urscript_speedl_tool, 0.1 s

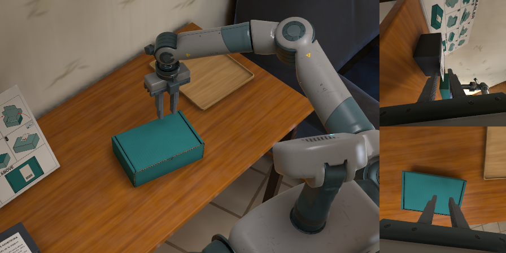R -13 1247 1098, 0 100 -1, 87 0 50, 34. L -381 1341 601, 2 9 100, -8 -99 9, 30. Base. Camera 1420, 4 77 64, 100 -5 0

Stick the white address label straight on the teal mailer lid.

speedl(in_tool([0.000, 0.000, 0.000, 0.00, 0.00, 0.00]), a=5) # right
rq_move(186) # right
speedl(in_tool([0.005, -0.002, 0.000, 0.00, 0.00, 0.00]), a=5) # left
rq_move(255) # left
set_base([0.000, 0.000, 0.00])
